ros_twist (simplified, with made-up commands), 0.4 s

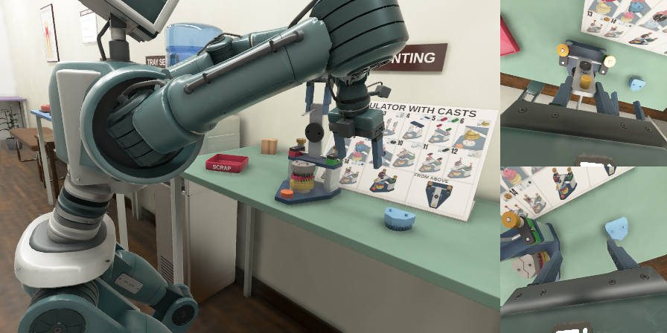R 525 -188 146, 38 9 -92, 22 -98 -1, 84. L 528 -7 240, -2 -1 -100, 41 -91 0, 40. Base. Camera -4 -703 313, 41 87 -28, 91 -42 4

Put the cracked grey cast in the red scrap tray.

right_twist: {linear: {x: -0.115, y: 0.209, z: -0.047}, angular: {x: 0.14, y: -0.43, z: 0.30}}
right_gripper: {position: 0.084}
left_twist: {linear: {x: 0.011, y: 0.006, z: 0.001}, angular: {x: 0.00, y: 0.00, z: 0.00}}
left_gripper: {position: 0.039}
cmd_vel: {linear: {x: 0.000, y: 0.000}, angular: {z: 0.000}}
